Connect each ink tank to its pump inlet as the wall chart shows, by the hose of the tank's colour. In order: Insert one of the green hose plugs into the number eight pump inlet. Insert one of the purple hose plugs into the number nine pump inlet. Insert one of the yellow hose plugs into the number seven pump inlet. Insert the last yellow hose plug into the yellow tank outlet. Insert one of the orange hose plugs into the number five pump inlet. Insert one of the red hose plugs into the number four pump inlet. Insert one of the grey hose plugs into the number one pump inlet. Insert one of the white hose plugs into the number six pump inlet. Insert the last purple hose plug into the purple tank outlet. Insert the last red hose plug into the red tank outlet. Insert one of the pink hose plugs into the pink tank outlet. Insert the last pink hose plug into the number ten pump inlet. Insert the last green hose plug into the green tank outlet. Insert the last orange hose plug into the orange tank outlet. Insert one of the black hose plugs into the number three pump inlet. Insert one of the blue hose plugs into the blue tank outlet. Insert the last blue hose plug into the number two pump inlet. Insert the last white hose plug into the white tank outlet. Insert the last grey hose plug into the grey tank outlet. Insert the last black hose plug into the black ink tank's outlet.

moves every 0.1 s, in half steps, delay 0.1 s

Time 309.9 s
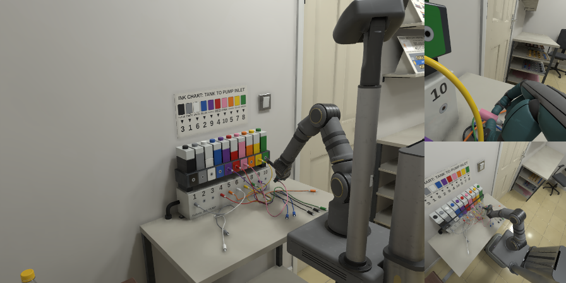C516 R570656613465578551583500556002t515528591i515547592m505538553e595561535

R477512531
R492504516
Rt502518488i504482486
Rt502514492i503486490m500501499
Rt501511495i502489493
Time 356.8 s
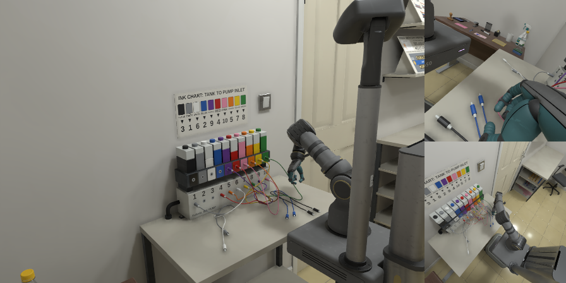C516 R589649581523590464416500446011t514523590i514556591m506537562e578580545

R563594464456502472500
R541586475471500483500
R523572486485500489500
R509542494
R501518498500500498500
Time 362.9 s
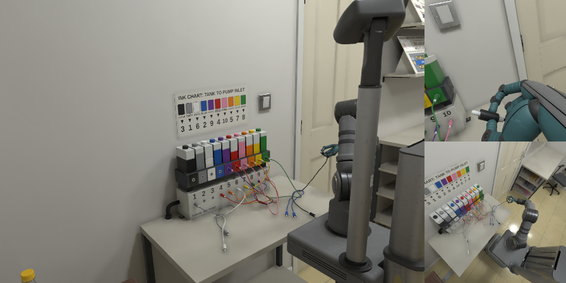C516 R620621604413549509510500599002t513528590i519547591m505539552e615556528

R496456507502550510500t504514492i502488493
R495468505504538507500t502511494i501491495
R499480502501522504500
R499492502
hold
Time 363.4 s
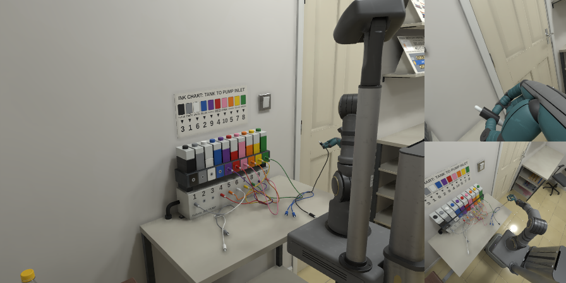C516 R620612607419542540544500590002t515528590i515547592m505538553e611549511

hold
hold
hold
hold
hold
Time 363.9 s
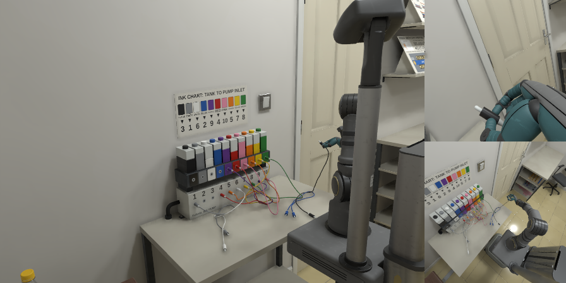C516 R620611607420542542546501589002t515528590i515547592m505538553e611549510

hold
hold
hold
hold
hold
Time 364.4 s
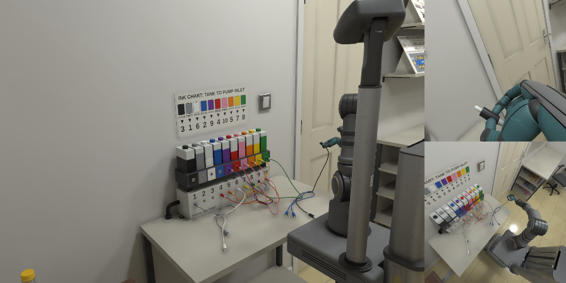C516 R620611607420542542546501589002t515528590i515547592m505538553e611549510

hold
hold
hold
hold
hold
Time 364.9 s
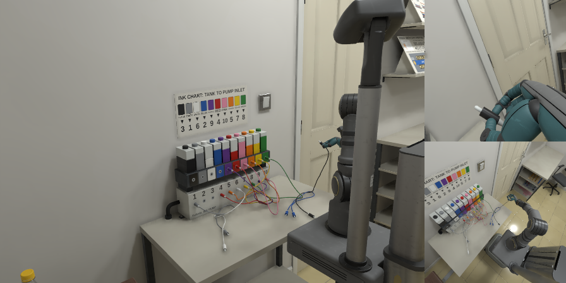C516 R620611607420542542546501589002t515528590i515547592m505538553e611549510

hold
R500480502500512500500
R500458502502526500500
R500430500502540500500
R500414500500548502500
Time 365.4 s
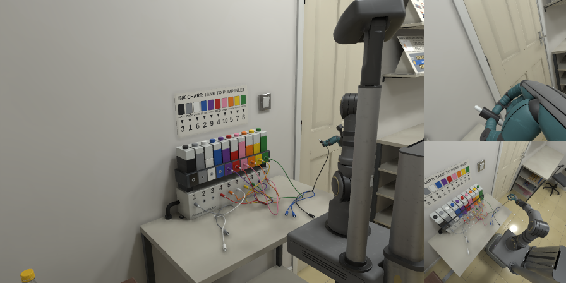C516 R620610607421542545550501587002t515528590i515547592m505538553e611548506

R500402500500554502500t501512494i502490494
R500396502500556502500t502514492i503488492
R500390502502554500500t502516491i503486491
R501388504502552500500t502518489i504484489
R501386504502548501500t502520488i504482488
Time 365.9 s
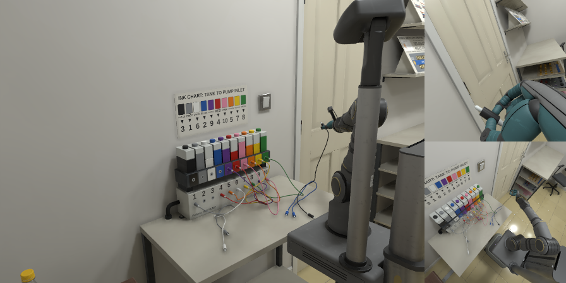C516 R621587608446541574581501559002t515528590i515547591m505538553e611549483

R500386502502544501500t503522486i505481486
R500386502502540501500
R501384504502536500500
R499384504502530500500
R499386504502526500500
